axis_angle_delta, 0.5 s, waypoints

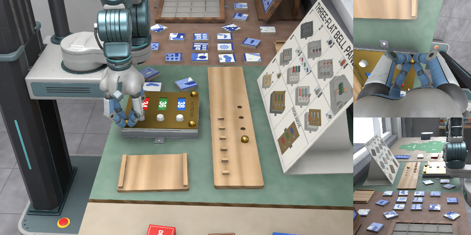R 245 -310 54, 1 0 -100, -77 63 0, 13, tips 0 -15 157, 16 0 157, 0 16 157, -16 0 157. Base. Camera 457 -1209 725, -7 80 -59, 100 7 -3

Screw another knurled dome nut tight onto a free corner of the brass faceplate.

position: 0.0 -0.1 0.0; rotation: 0.00 0.00 -1.00 30.7; gripper: 0.0; thumb: 0.0 0.7 -0.3; index: -1.1 0.0 -0.6; middle: 0.0 -1.4 -0.6; ring: 1.1 0.0 -0.5
base: 0.0 0.0 0.0
